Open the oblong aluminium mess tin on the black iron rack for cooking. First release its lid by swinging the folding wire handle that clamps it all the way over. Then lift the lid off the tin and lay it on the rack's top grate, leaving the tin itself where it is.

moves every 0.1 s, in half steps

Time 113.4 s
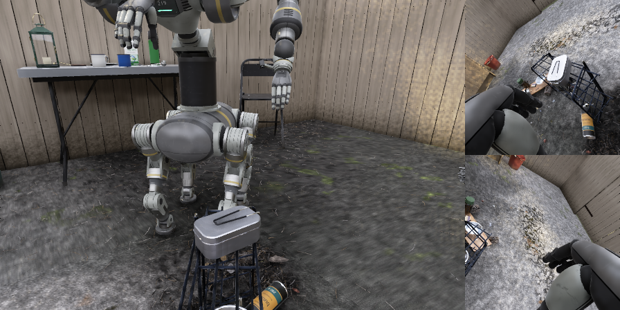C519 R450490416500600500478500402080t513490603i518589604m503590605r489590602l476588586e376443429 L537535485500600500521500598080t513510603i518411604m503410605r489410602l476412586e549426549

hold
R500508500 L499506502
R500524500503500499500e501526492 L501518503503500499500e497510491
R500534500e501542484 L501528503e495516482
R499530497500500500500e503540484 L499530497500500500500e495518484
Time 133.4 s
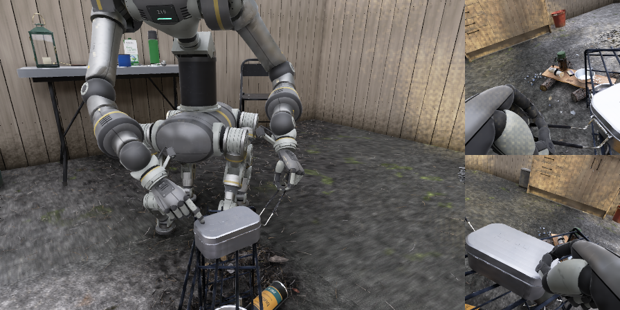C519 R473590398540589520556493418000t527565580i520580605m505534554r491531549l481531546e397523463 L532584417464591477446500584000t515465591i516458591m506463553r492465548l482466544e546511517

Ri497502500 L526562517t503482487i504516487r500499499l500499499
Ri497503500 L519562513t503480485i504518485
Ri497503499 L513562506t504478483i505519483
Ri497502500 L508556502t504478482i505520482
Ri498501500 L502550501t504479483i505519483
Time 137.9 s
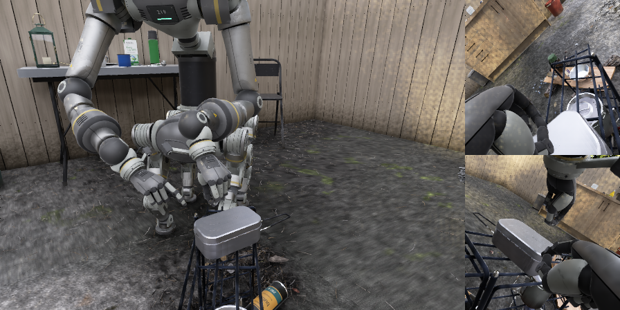C519 R457588408538592502571472435000t527565580i524593602m505534554r491531549l481531546e374523472 L487578390504600494446507584000t515464590i516455592m506463559r492466551l482466545e513534482

Lt497555511i499443507m497458540r497481541l500496529
Lt497564496i502438495m498436530r495442542l496467542
Li503461488m500439507r497428522l493430519
Lt500520487r501449500l493436497
Lt501507493i501495496m500485494r502475491
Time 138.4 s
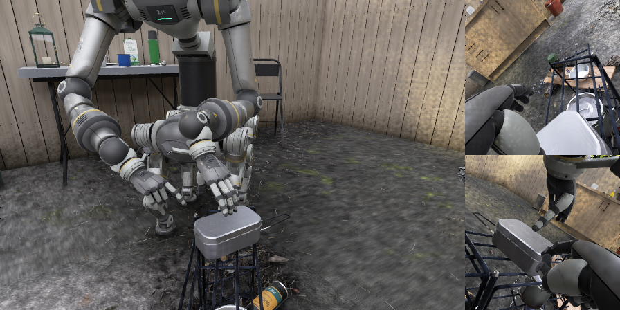C519 R457588408538592502571472435000t527565580i524593602m505534554r491531549l481531546e374523472 L487578390504600494446507584080t512530591i518389591m503393593r489397593l475402577e513534482

Lt503503496r501490494
Lt500501498i500499499m500498499r500494496l499495494
R502506501 L500506500t501501499i500500499
R509520499500498500500 L500520500t498500500
R518534495 L500536500t499499500i500502500
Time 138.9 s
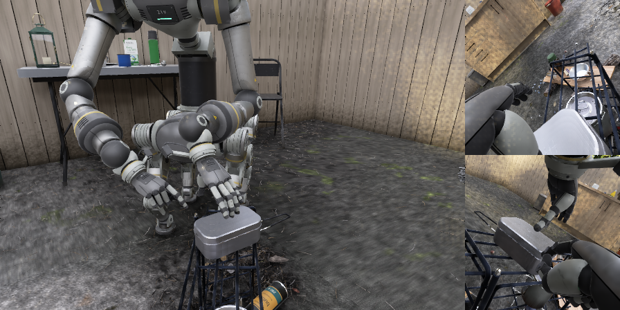C519 R458591408538592502572472436000t527565580i524593602m505534554r491531549l481531546e375524472 L487581390504600494446507584080t513532589i518388589m503390591r489389588l474395570e512534482

R524546491 L500548500
R527550488 L498552499500502500500
R528542486 L498546499
R525528487 L500536500
R518516489 L500524500
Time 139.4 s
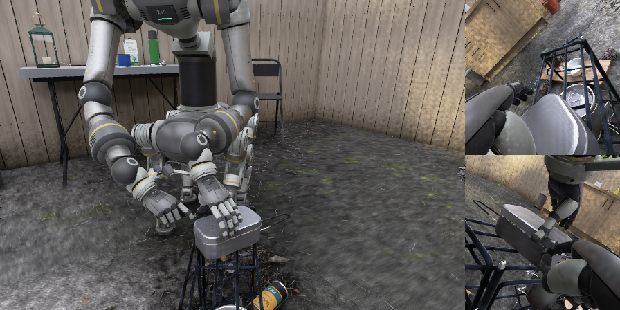C519 R465601404538592503572472436000t527565580i524593602m505534554r491531549l481531546e391526470 L487593390504600494447507584080t513531589i518390590m503390591r489389588l474395569e510534482

R511508493 L500514500
R506504496 L500506500
hold
R500500500
hold
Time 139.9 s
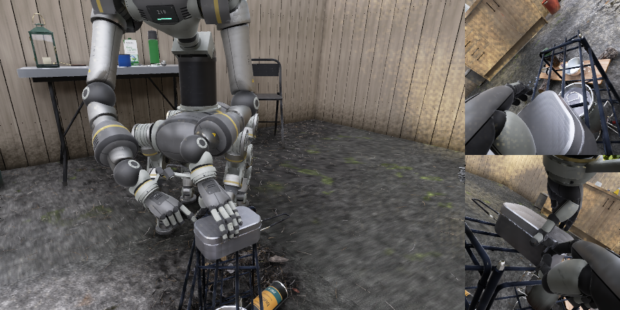C519 R466602404538592502572472436000t527565580i524592602m505534554r491531549l481531546e394526469 L487594390504600494447507584080t513531589i518390590m503390591r489389588l474395569e510534482

hold
hold
hold
L500498500
hold
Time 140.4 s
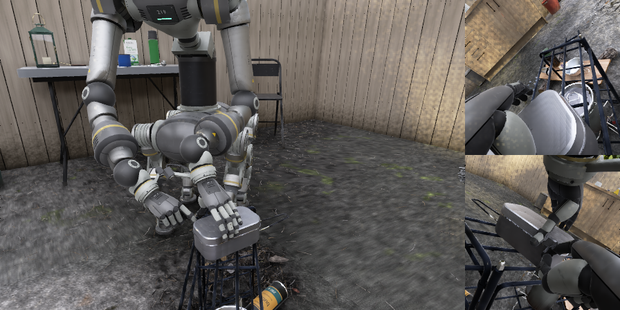C519 R466602404538592502572472436000t527565580i524592602m505534554r491531549l481531546e394526469 L487594390504600494447507584080t513531589i518390590m503390591r489389588l474395569e510534482

L500500500
hold
hold
Lt500499501i500501501m500501501r500502501l501501502
Lt500496504i500505504m500505504r500505504l502504505
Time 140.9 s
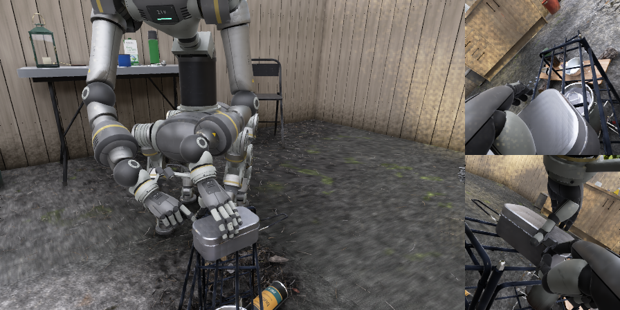C519 R466602404538592502572472436000t527565580i524592602m505534554r491531549l481531546e394526469 L487594390504600494447507584080t513530590i518391590m503390592r489390589l474395571e510534482

Lt500496504m500505504r500505504
Li500504504m500505504r500505504l501504504
Lt500498502i500504503m500505504r500505504l501505505
Li500505504m500505504r500505504
Lt500498502i500505504m500505504r500505503l500503503
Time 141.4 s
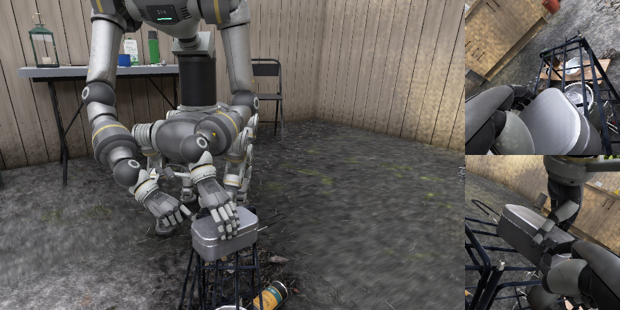C519 R466602404538592502572472436000t527565580i524592602m505534554r491531549l481531546e394526469 L487594390504600494447507584080t513526594i518398596m503399599r489399595l476402578e510534482

Lt500497502i500505503m500505503r500505503l500504504
Lt500496503i500501500m500506504r500505503l500504504
Lt500496502i500499499m500501500r500504503l500505504
Ri500501499 Lt500496502r500499500
Lt500495503l500505504
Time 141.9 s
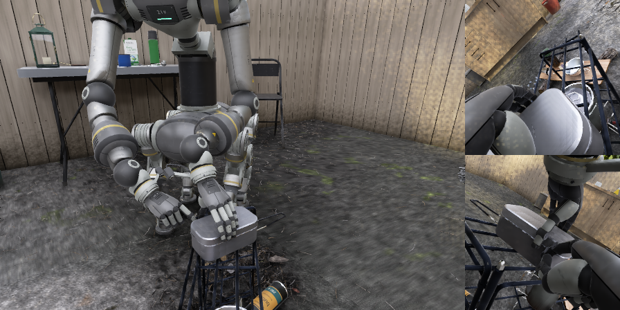C519 R466602404538592502572472436000t527565580i524591602m505534554r491531549l481531546e394526469 L487594390504600494447507584080t513520598i518399597m503401600r489401598l476409583e510534482

Ri500502499 Lr500499499l501506504
Lt500496502
Ll500504502
Lt500497501l500504502
Lt500498501l500501500
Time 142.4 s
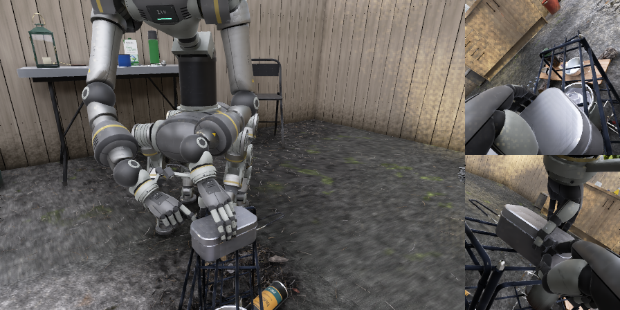C519 R466602404538592502572472436000t527565580i524592602m505534554r491531549l481531546e394526469 L487594390504600494447507584080t512515601i518398597m503401600r489401597l477416588e510534482

Lt500498501l500499500
Ri500502499 Lt500498501
Lt500497502l500499500
hold
Ri500501500 Lt500496502l500501501
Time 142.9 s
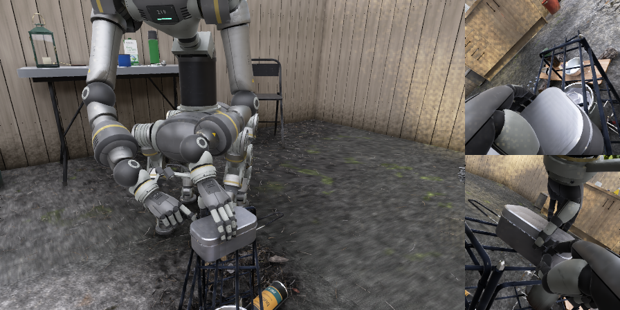C519 R466602404538592502572472436000t527565580i524593601m505534554r491531549l481531546e394526469 L487594390504600494447507584080t512512603i518398597m503401600r489401597l476414587e510534482

Lt500494502i500503502m500502501r500501500l500496498
Lt500476504i500511505m500507502r500503501l500494496
Lt501459502i499520507m500512503r500505502
Lt501454499i499523507m500515503r500506502
Ri500499500 Lt501458498i500523506m500516502r501507503
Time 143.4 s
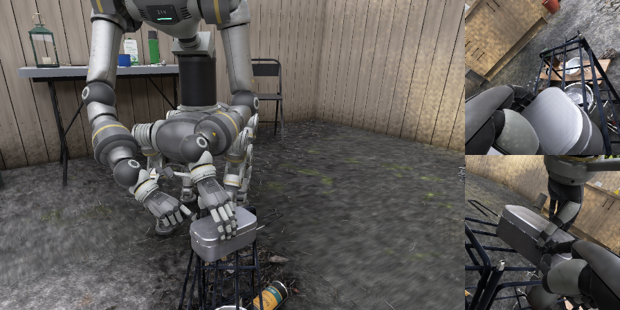C519 R466602404538592502572472436000t527565580i524593602m505534554r491531549l481531546e394526469 L487594390504600494447507584080t513504604i517400597m503401600r489402597l477410584e510534482

Lt500460498r501508503
hold
hold
hold
hold
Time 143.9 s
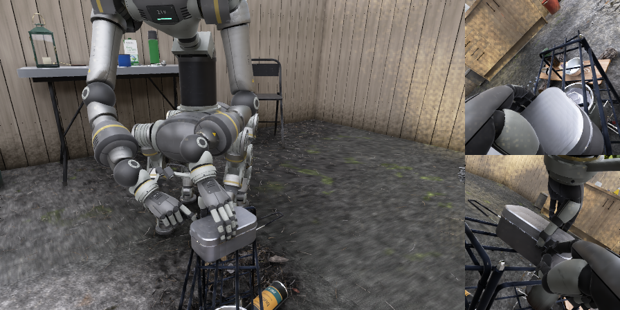C519 R466602404538592502572472436000t527565580i524592602m505534554r491531549l481531546e394526469 L487594390504600494447507584080t513505604i518401598m503402600r490403598l477409584e510534481

L500498500
L500496500
hold
hold
hold
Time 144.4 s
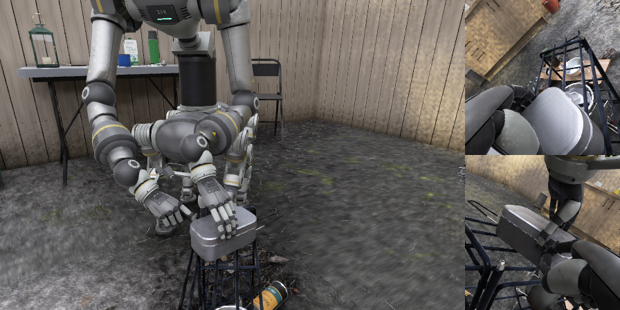C519 R466602404538592502572472436000t527565580i524592602m505534554r491531549l481531546e394526469 L487593390504600494447507584080t513505604i518401598m503402600r490403598l477409584e510534482

hold
Lt499459498
hold
hold
R498500493500492500500
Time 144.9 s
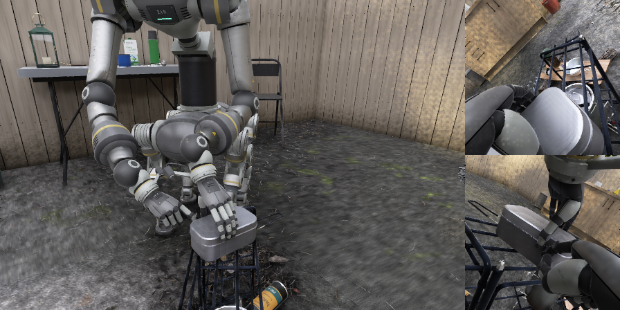C519 R466602404538592503572472437000t527565580i524592602m505534554r491531549l481531546e394526469 L487593390504600494447507584080t513505604i518401598m503402600r490403598l477409584e510534482

R496498486500486500500 L500498500
R501496485498490499500 L500498500502500501500
R503498490i500501500 L500498500t498459498m501515503
R504498493 L500496500501500503500
R504500495i499503499 L497496501503500505500
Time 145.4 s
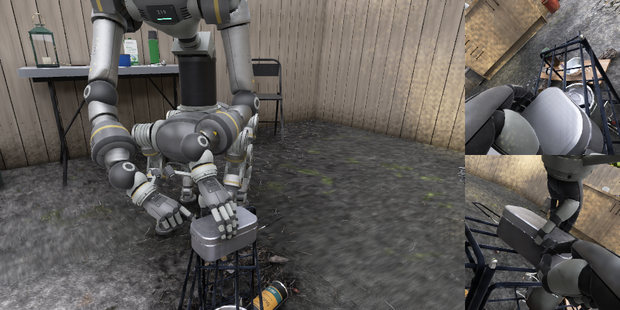C519 R466601401538592504576471442000t527565580i525589603m505534554r491531549l481531546e397525466 L487593390502600495446506584080t512505604i518401597m503402600r489402598l477409584e510534481

R503500497 L497494501
R503500497 L497494501503500503500
Ri499507498
hold
Ri498508498
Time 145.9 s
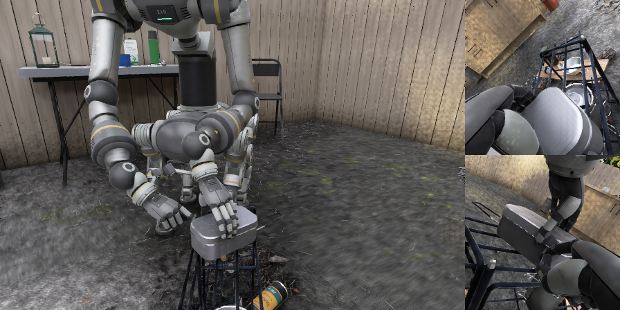C519 R466601401538592504576471442000t527565580i525588603m505534554r491531549l481531546e398525466 L487592390501600496446504584080t512504604i518401597m503402600r489402597l477409584e510534481

hold
L497500503
Ri498509496
R503500497i498510496
R506500494i498510496 L497498503503502505500
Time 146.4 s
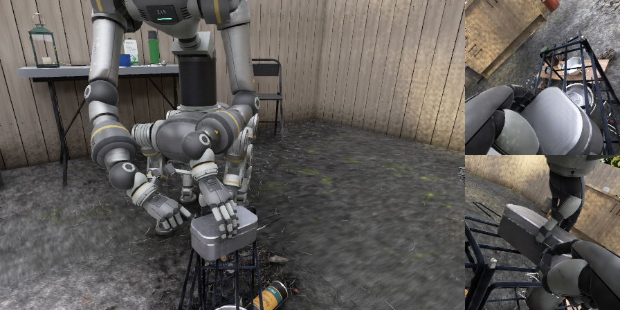C519 R466601401538592504576471442000t527565580i524589603m505534554r491531549l481531546e398525466 L487592389501600496446504584080t512504604i518400597m503402600r489402597l477409584e510534481

R508498490i498509496 L497496503502502507500t499461499m501517503r500509503
R508498488 L496494505504500508500
R508498490 L496492507505500510500
R507498492i498512495 L496492505505502510500
L494494504503502509500
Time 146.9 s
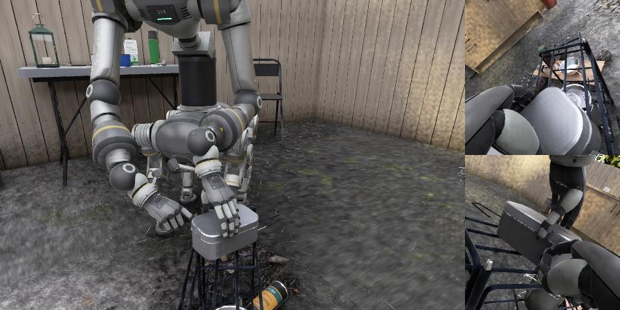C519 R467601400538592504576471442000t527565580i524588603m505534554r491531549l481531546e400524464 L488590389494600497446499584080t513503605i517400597m503401600r489401597l477409584e512534482

Ri498513495 Le511498499
Ri498514494 Lt498463498i501524507m501518503
Ri498515494
hold
Ri498515493
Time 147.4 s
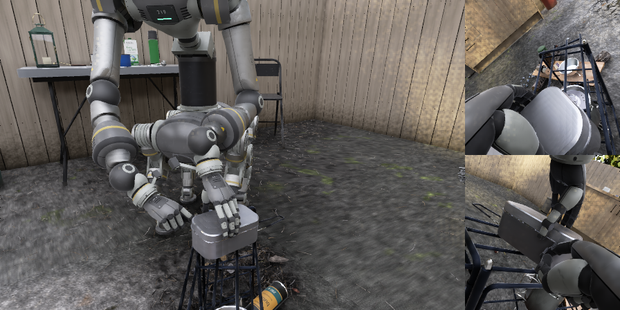C519 R467602400538592504576471442000t527565580i524589603m505534554r491531549l481531546e400524465 L488590389493600497446499584080t512503605i517399597m503401600r489401597l477409584e513534481

hold
Ri498516493 L491500508
L493498508504502508500
Ri497516492 L493494508505502512500
L494492506506502513500
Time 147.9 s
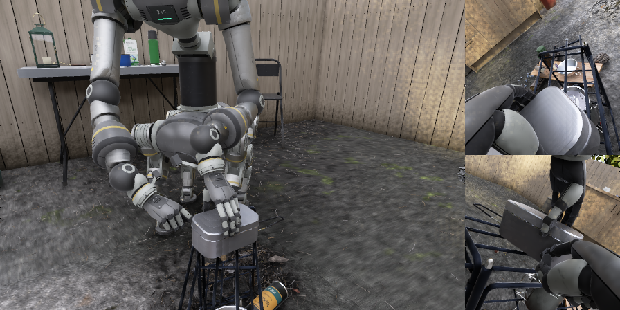C519 R467602400538592504576471442000t527565580i524591603m505534554r491531549l481531546e400524465 L488589389489599497446497584080t512502605i517399596m503400600r489401597l477409584e514533482

L491492508506502513500
Ri497515491 L491494508506502515500t497464498i501526508m501520504r501511504
Ri497515491 L492494510504502514500
Ri497515490 L493494508504500514500
Ri497515490 L493492508504500514500
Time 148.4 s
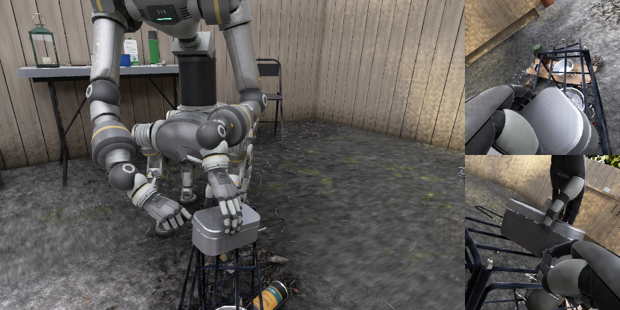C519 R467601400539592504576471442000t527565580i525592603m505534554r491531549l481531546e399524465 L488586389481598497446492584080t510502605i518399596m503400599r489400596l477409584e516533482

Ri496515490 L491494508505502512500
Ri496515490 L491496508505502510500
Ri496515489 Lt501465499i500526508
Ri496514489
Ri497513490
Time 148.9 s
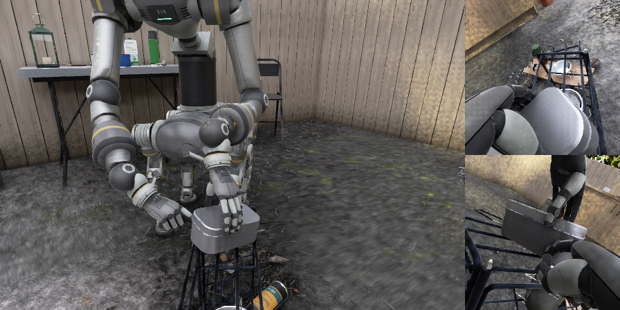C519 R467602400538592504576471442000t527565580i523592600m505534554r491531549l481531546e400524465 L488585389477597497446490584080t510502605i518399597m503400600r489400596l477409584e517533483

Ri497512492
Ri498512493 Lt501466499r500512504
Ri498513494
Ri499513495
Ri499513496
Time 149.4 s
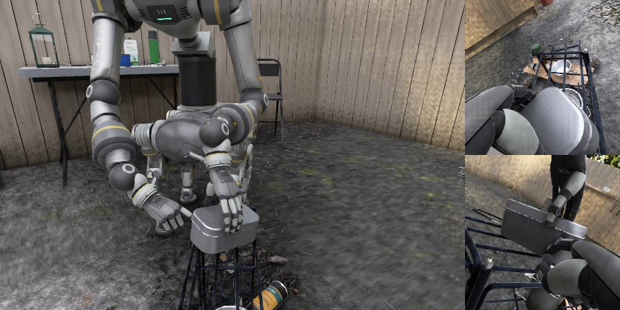C519 R467602400538592504576471442000t527565580i523592598m505534554r491531549l481531546e400524465 L488585389477597497446489584080t512502605i518399597m503400600r489401597l477409584e517533483

hold
Ri499513496
hold
Ri499512496
hold
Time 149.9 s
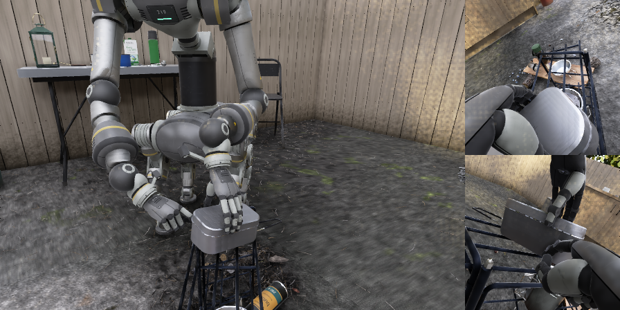C519 R467602400538592504576471442000t527565580i524592601m505534554r491531549l481531546e400524465 L488585389477597497446490584080t512502605i518399597m503400600r489401597l477409584e517533483

hold
Ri499512495
R506498496i499512495 L491502508
R502498501 L491504508501502503500
R496498507i499512496 L489504507500502500500m501521504r501512505
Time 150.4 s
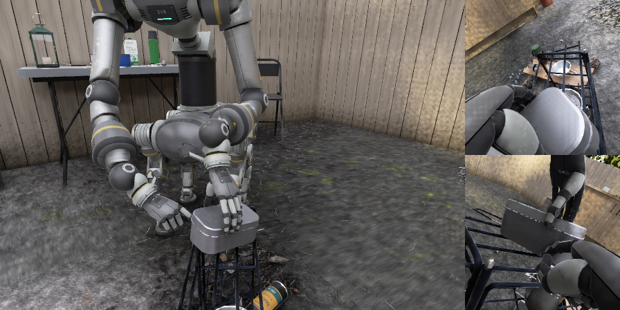C519 R466602400538592504576471442000t527565580i523592602m505534554r491531549l481531546e399525465 L488586389478597497446491584080t512503605i518400597m503401600r489401597l477409584e517533483

R494498511 L491506508499502497500
R496496511i500513494 L492506506497500497500
R494496511i501510494 L494508506496500494500t501465500i500525507m500519503r500513504
R492498510 L494508506494500494500
R492500512 L496508505492500493500
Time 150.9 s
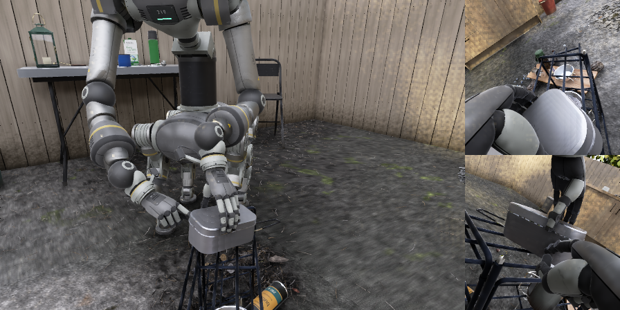C519 R464601404538592504576471441000t527565580i524601598m505534554r491531549l481531546e394526468 L487587390483598491446498584080t513507604i518403599m503404602r489405599l477409584e515533485

R492498512i501507496 L497508503492500491500t500462500i499521505m500515502r501510503
R492500510i501501500 L497506501492498491500
R493502508i501493504 L499504502494498494500
R495500509i500491505 L499504502495500496500
Ri500492504 L500504500497500497500
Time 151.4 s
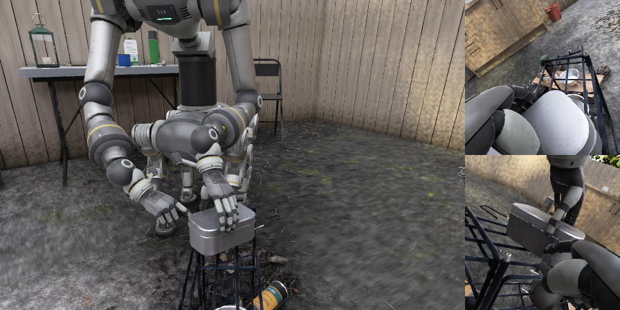C519 R463601406538592504576471441000t527565580i525598600m505534554r491531549l481531546e391527470 L487588390489598486445506584080t514507604i517404599m503405602r489406599l477409584e513534487

R497500503i499494503 Lt498460500i500519505m501513502r500508503
hold
hold
Ri500499500
Lt497460500r501509503
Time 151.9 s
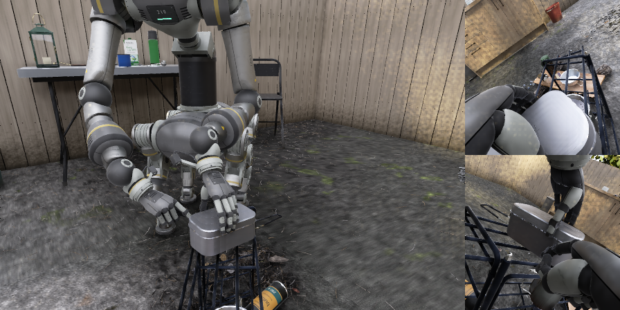C519 R462601406538592504576471441000t527565580i524592602m505534554r491531549l481531546e390527471 L487588390490598486445506583080t513507604i517404599m503405602r489405599l477409584e512534487

hold
Re496496492 L502500501
R501498498 L504500501504502501500
R501496498500502500500 L505502504508504502500
R502496501 L505504504508504501500t497460500i500519505m502514502r501510503
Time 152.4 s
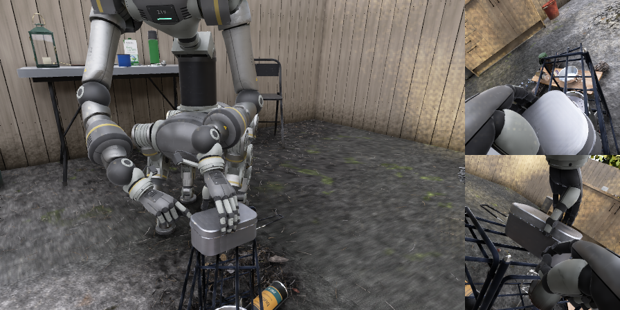C519 R463601406538592504575471441000t527565580i524592602m505534554r491531549l481531546e389526470 L487589391488599490447503584080t512507604i518404599m503404602r489405599l477409584e514534487

R500496500500504500500 L505504504508504501500
R501494498 L506506502508504501500
R503494499 L506508502508504501500
R501494498500502500500 L505508504508504501500
L505508504508504501500
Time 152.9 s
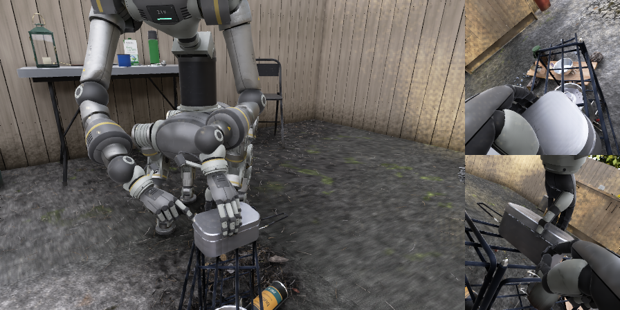C519 R463599406538592503574471439000t527565580i524592602m505534554r491531549l481531546e388526470 L489590392488599499450495586080t511507604i518404599m504404602r490405599l477409584e516533484

R501496498500502500500 L503506503
R501496498500502500500 L502504501t500459500i500518505m500514502r500510503
R500496500500502500500
L500502500
hold
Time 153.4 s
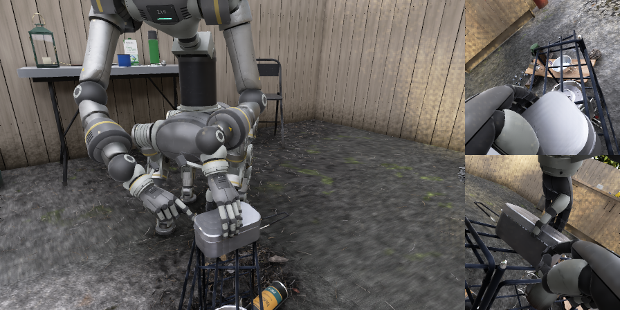C519 R463599406538592503573472438000t527565580i524592602m505534554r491531549l481531546e387526470 L489591392488599500450494586080t511507604i518404599m503404602r490405599l477409584e516533484

hold
Lt500473503i499511504m500509502r500506502
Lt500494501i500503501m500502500r500501501l500499500
Lt500501500i500500499m500500499r500499500
Li500499499m500499499
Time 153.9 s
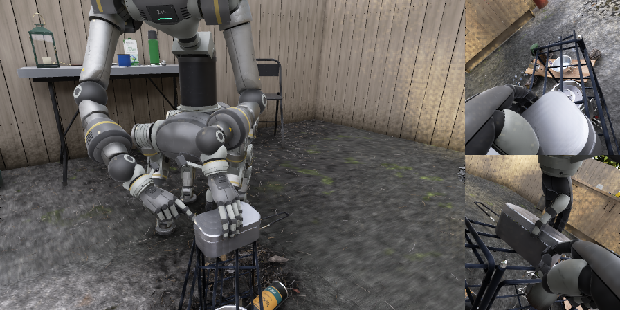C519 R463599406538592503573472438000t527565580i524592602m505534554r491531549l481531546e387526470 L489591392488599500450494586080t511510603i518402598m503403601r490404599l477409583e516533484

Lt500500499r500500499l500499499
Li500499500m500499500r500499499l500498499
Lt500502498i500496497m500496497r500496497l500496497
Lt503511494i500492494m500493495r500492494l500493494
Lt501516491i500490493m500491494r500492494l499491491
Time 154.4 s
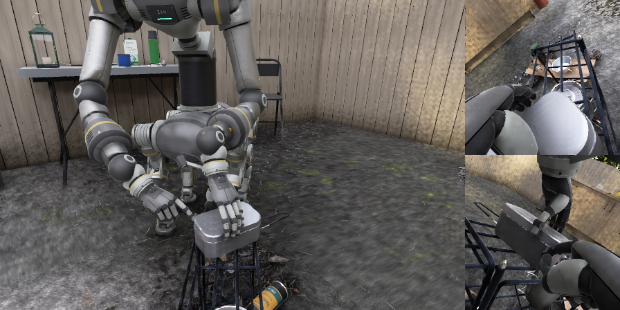C519 R463599406538592503573471438000t527565580i524592602m505534554r491531549l481531546e387526470 L489591392488599500450494586080t513517599i518396594m503397597r490398594l477403579e516533484

Lt499512493m500494496r500494495
Lt499507495i500497498l499496496
Li500501501
hold
Li499502502
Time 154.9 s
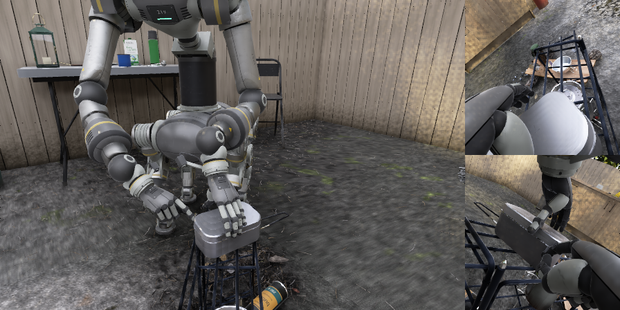C519 R463599406538592503573471438000t527565580i524592602m505534554r491531549l481531546e387526470 L489591392488599500450494586080t512527593i518392592m503393594r490393591l475397573e516533484

R501500498 L498500499
R503500497 L494500498501498496500i500501501
R506500494 L490502497502496492500
R509500492 L488502498503494490500
R508500494 L488502498503494490500e484504484
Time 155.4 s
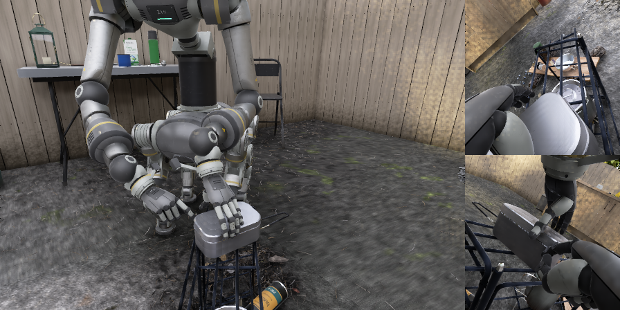C519 R464599404538592503573471438000t527565580i524592602m505534554r491531549l481531546e389526469 L487591392493600501447495585080t512528593i518393593m503393594r490393591l475397573e513534483

R508500494 L488502498503496490500e492502480
R506500494 L492504498503496490500e495500482
R503500497500502500500 L494502498
hold
hold
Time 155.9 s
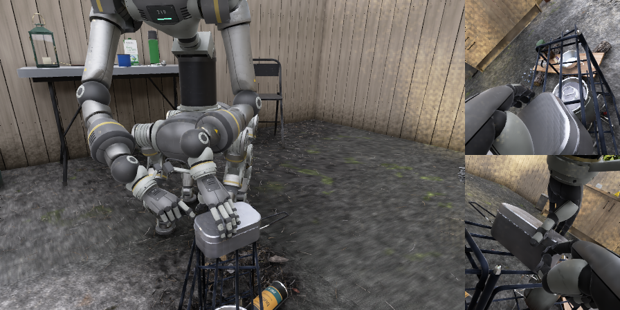C519 R465599404538592502573472437000t527565580i524592602m505534554r491531549l481531546e390526468 L486592391498600503445497583080t512528593i518393593m503393594r490393591l475397573e511534479

hold
R503500499 L501500498501500503500t500498502i500504503m500503502r500501502l501503503
R503500497 Lt500495503i500507505m500505504r500504503l501505505
L503500499i500507505m500505504r500505504
R501500498 Li500502501m500505504r500506504l500504504
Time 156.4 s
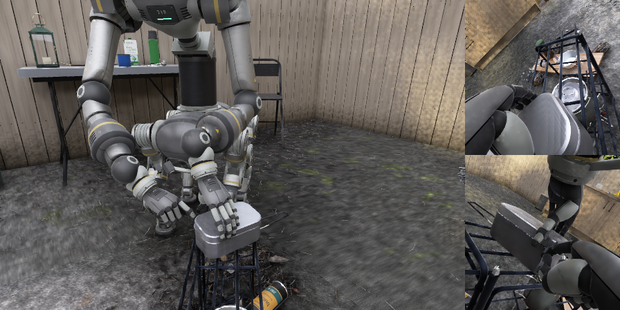C519 R466599403538592502573471437000t527565580i524591602m505534554r491531549l481531546e391526468 L486592391497600503445496583080t512523595i518398597m503397598r490397594l476402578e512534479

Lt500499501m500506504r500505503l500504503
Lt500499501m500501500r500501500l500504504
Ri500502499 Lt500499502l500505504
Lt500497502r500499500l500505504
Ri500503499 Lt500496502r500499500
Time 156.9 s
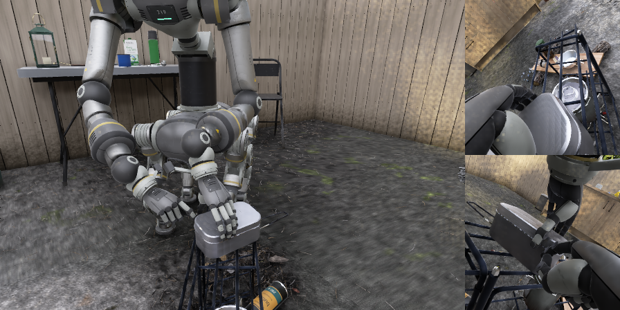C519 R466599403538592502572471437000t527565580i524591602m505534554r491531549l481531546e391526468 L486592391497600503445496583080t512520598i518397596m503398598r489398595l476409584e512534479

Lt500496502l500505503
Ri500503499 Ll500505503
Lt500498501
Ri500504498 Ll500501501
Lt500498501
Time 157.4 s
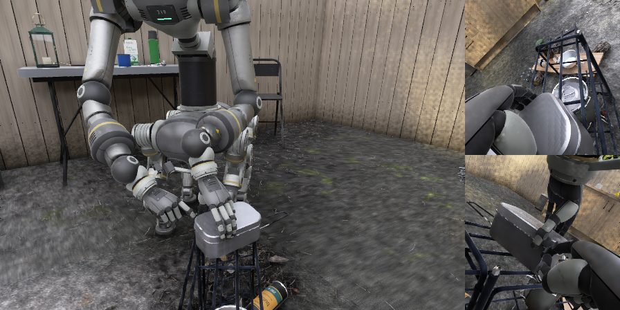C519 R466599403538592502573471437000t527565580i524591602m505534554r491531549l481531546e391526468 L486592391497600503445496583080t512516600i518397596m503397598r489397595l476414587e512534479

Ll500501500
Lt501500500i500502501r500501501l500497498
Lt501491502i499507503m500504501r500503501l500492494
Ri499503499 Lt501476505i499514506m500509503r500505502
Lt502461503i499521507m500513503r500506503
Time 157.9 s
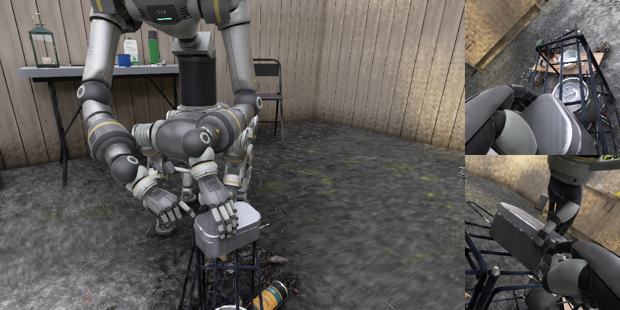C519 R466599403538592502573471437000t527565580i524591602m505534554r491531549l481531546e391526468 L486592391497600503445496583080t513505603i517400597m503400599r489400596l476407582e512534479

Lt502465500i500521506
Lm500512503r500505502
Li500521507r500506502l500500501
Lt501466499i500522507m501513503l500501501
Li500523507r501505502
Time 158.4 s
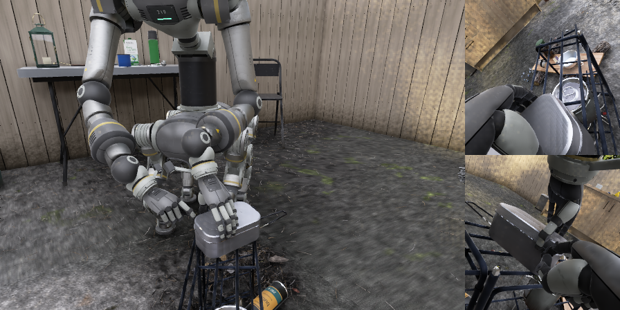C519 R466599403538592502573471437000t527565580i524591602m505534554r491531549l481531546e391526468 L486592391497600503445496583080t514504604i517401598m503401599r489401596l476407582e512534479

Ri500505499 Lt500465499l500502501
hold
Ri500506498
hold
hold
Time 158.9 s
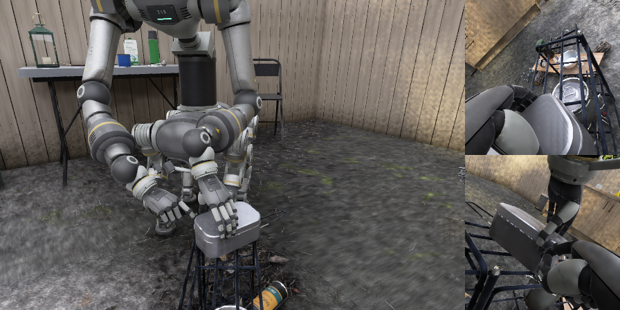C519 R466599403538592502573471437000t527565580i524591603m505534554r491531549l481531546e390526468 L486592391497600503445496583080t513504604i518401598m503401599r490401596l476409583e512534479

R504500495 L497502503
R505500491 L497502503502502501500
R508500490 L494502504
R509502490i499507497 L494502506502500501500
R509500490 L493502508501500503500t499465498i500524507m501514503
